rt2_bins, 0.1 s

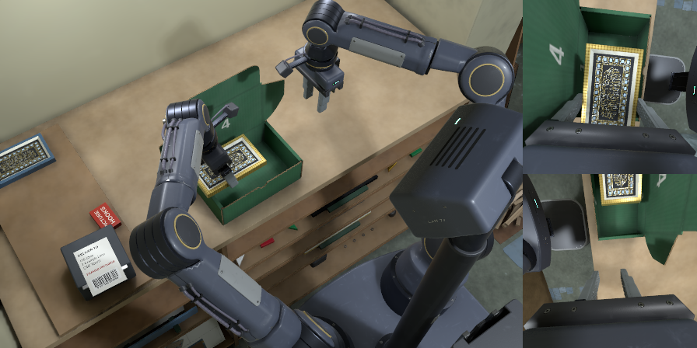R 472 -138 233, 0 0 -100, 100 3 0, 38. L 505 98 122, 0 -26 -97, -100 -3 1, 96. Base. Camera -183 433 1239, 46 -30 -83, -55 -83 -1

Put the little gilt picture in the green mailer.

0 128 128 128 128 128 128 166 129 116 118 128 128 128 44 128 128 128
